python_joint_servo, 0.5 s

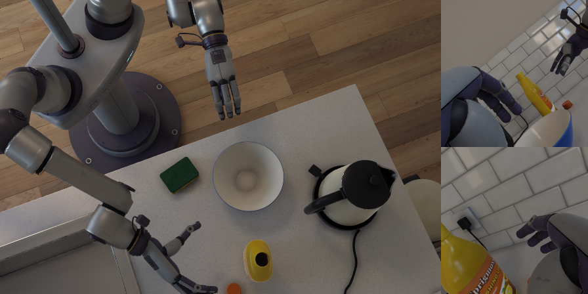R joints 9 26 95 -24 -12 73, 702 -357 1067, 65 62 -44, 69 -72 1, 106, tips 17 -26 128, 30 129 128, 5 129 129, -19 130 125. L joints -23 20 123 -32 -33 2, 549 -11 1077, 50 -47 -73, -48 56 -68, 55, tips 17 -16 137, 26 -87 138, 6 -87 138, -15 -88 134. Camera 756 -375 2246, -13 22 -97, 86 51 0
right.servo_j([0.161, 0.455, 1.665, -0.423, -0.217, 1.281])
right.gripper.move(0.106)
right.move_thumb(0.017, -0.026, 0.128)
right.move_index(0.030, 0.129, 0.128)
right.move_middle(0.005, 0.129, 0.129)
right.move_ring(-0.019, 0.130, 0.125)
left.servo_j([-0.401, 0.356, 2.155, -0.562, -0.574, 0.030])
left.gripper.move(0.055)
left.move_thumb(0.017, -0.016, 0.137)
left.move_index(0.026, -0.087, 0.138)
left.move_middle(0.006, -0.087, 0.138)
left.move_ring(-0.015, -0.088, 0.134)

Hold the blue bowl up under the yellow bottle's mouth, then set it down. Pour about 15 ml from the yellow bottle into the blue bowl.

right.servo_j([0.200, 0.610, 1.669, -0.310, -0.572, 1.343])
left.servo_j([-0.338, 0.593, 2.150, -0.556, -0.999, -0.112])
left.move_thumb(0.016, -0.016, 0.136)
left.move_index(0.026, -0.087, 0.139)
left.move_ring(-0.015, -0.087, 0.134)
